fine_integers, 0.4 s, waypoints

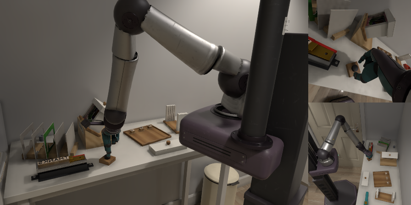R 503 170 50, 0 0 -100, 91 -42 0, 21, tips 15 22 124, 15 72 125, 6 44 74, -10 40 66, -21 38 59. Base. Camera -237 653 533, 67 -68 -29, -70 -71 4
50319,17032,4957,26467,16885,-3,2144,1494,2157,12410,1541,7244,12544,634,4359,7401,-1008,3984,6623,-2127,3850,5947,0,0,0

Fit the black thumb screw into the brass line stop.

50454,16992,3179,26525,16801,-19,2143,1498,2104,12405,1537,7214,12544,629,4373,7389,-1014,3975,6625,-2092,3855,5951,-10,-9,0
